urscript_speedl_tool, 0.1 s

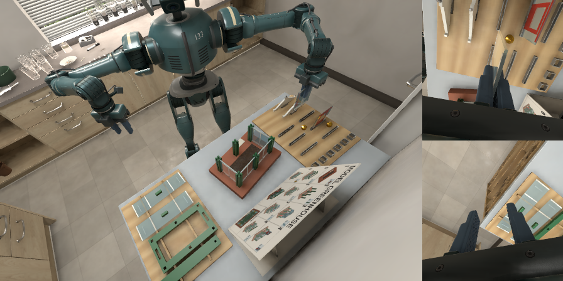R -416 547 471, 1 100 -1, 100 -1 -9, 40. L 327 621 654, 0 100 0, 59 0 -81, 2. Base. Camera 1641, -11 81 58, 99 13 0

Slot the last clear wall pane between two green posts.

speedl(in_tool([0.000, 0.000, 0.000, 0.00, 0.00, 0.00]), a=5) # right
rq_move(161) # right
speedl(in_tool([-0.248, -0.035, -0.028, 0.01, 0.03, -0.06]), a=5) # left
rq_move(254) # left
set_base([0.000, 0.000, 0.00])
